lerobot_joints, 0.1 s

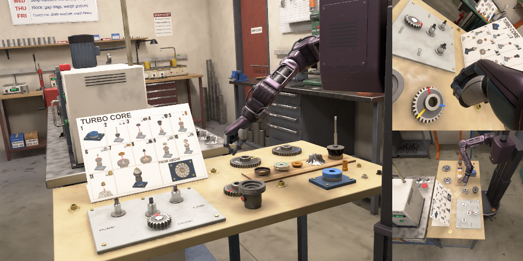R joints 79 17 -116 109 30 -50 76, 414 87 137, 0 0 -100, 71 71 0, 0, tips 15 44 96, 19 48 103, 5 43 99, -9 36 47, -18 35 43. Torso joints 847. Base. Camera -420 855 475, 78 -58 -22, -61 -79 -8
{"j1.pos": 79.4, "j2.pos": 16.6, "j3.pos": -116.4, "j4.pos": 109.1, "j5.pos": 30.0, "j6.pos": -50.2, "j7.pos": 75.6, "grip.pos": 0, "thumb_x.pos": 14.7, "thumb_y.pos": 43.6, "thumb_z.pos": 96.4, "index_x.pos": 19.2, "index_y.pos": 47.6, "index_z.pos": 102.6, "middle_x.pos": 5.0, "middle_y.pos": 43.3, "middle_z.pos": 99.3, "ring_x.pos": -8.7, "ring_y.pos": 35.7, "ring_z.pos": 47.1, "little_x.pos": -18.2, "little_y.pos": 34.6, "little_z.pos": 43.2, "t1.pos": 846.6, "forward.pos": 0.0, "left.pos": 0.0, "turn_left.pos": 0.0}

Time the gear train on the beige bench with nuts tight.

{"j1.pos": 79.4, "j2.pos": 16.6, "j3.pos": -116.4, "j4.pos": 109.0, "j5.pos": 30.1, "j6.pos": -50.1, "j7.pos": 75.6, "grip.pos": 14, "thumb_x.pos": 12.7, "thumb_y.pos": 26.6, "thumb_z.pos": 104.4, "index_x.pos": 19.5, "index_y.pos": 54.3, "index_z.pos": 105.2, "middle_x.pos": 4.7, "middle_y.pos": 51.9, "middle_z.pos": 105.1, "ring_x.pos": -8.7, "ring_y.pos": 34.3, "ring_z.pos": 55.1, "little_x.pos": -17.2, "little_y.pos": 32.6, "little_z.pos": 50.2, "t1.pos": 846.5, "forward.pos": 0.0, "left.pos": 0.0, "turn_left.pos": 0.0}
